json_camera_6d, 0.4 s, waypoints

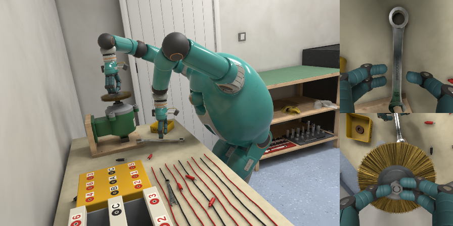R -252 -93 1159, 12 95 30, -18 32 -93, 12, tips 0 -16 129, 12 14 130, -12 12 131. L -36 110 1177, 4 95 30, -9 31 -95, 30, tips 0 25 130, 12 -23 131, -12 -23 131. Base. Camera 1282, -12 -95 -29
{"right": {"position": [-0.252, -0.093, 1.159], "rotation": [0.977, -0.055, -0.207, -0.179, 0.321, -0.930], "gripper": 0.012, "thumb": [0.000, -0.016, 0.129], "index": [0.012, 0.014, 0.130], "middle": [-0.012, 0.012, 0.131]}, "left": {"position": [-0.036, 0.110, 1.177], "rotation": [0.995, -0.010, -0.098, -0.091, 0.306, -0.948], "gripper": 0.030, "thumb": [0.000, 0.025, 0.130], "index": [0.012, -0.023, 0.131], "middle": [-0.012, -0.023, 0.131]}, "base": [0.000, 0.000, 0.000]}

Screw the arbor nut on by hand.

{"right": {"position": [-0.251, -0.094, 1.159], "rotation": [0.642, 0.159, -0.750, -0.758, 0.282, -0.588], "gripper": 0.000, "thumb": [0.000, -0.010, 0.127], "index": [0.012, 0.008, 0.128], "middle": [-0.012, 0.007, 0.129]}, "left": {"position": [-0.036, 0.110, 1.177], "rotation": [0.995, -0.010, -0.098, -0.091, 0.306, -0.948], "gripper": 0.030, "thumb": [0.000, 0.024, 0.130], "index": [0.012, -0.023, 0.131], "middle": [-0.012, -0.023, 0.131]}, "base": [0.000, 0.000, 0.000]}
